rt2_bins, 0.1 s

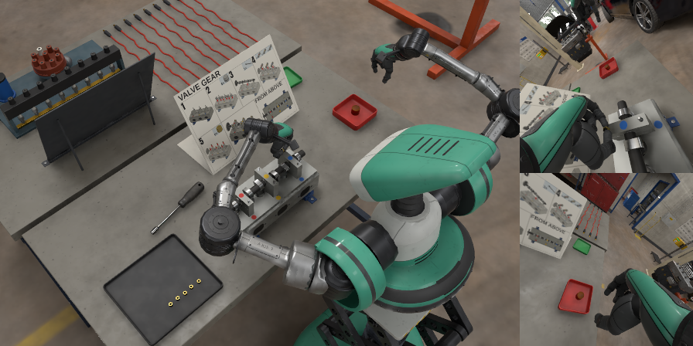R 472 -400 250, 0 0 -100, 97 -25 0, 23, tips 15 21 125, 15 73 125, 6 44 74, -10 40 66, -21 39 59. L 496 -4 153, 0 1 -100, -29 96 1, 1, tips 19 -34 106, 19 -55 108, 6 -45 63, -10 -42 56, -22 -42 51. Base. Camera -263 698 1404, 47 -38 -80, -65 -76 -2

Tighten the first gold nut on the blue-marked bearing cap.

0 128 128 128 128 128 128 195 128 128 128 128 128 128 128 128 128 128 128 128 128 128 128 128 128 128 128 128 87 255 128 128 128 128 128 128 128 128 128 128 128 128 128 128 128 128 128 128
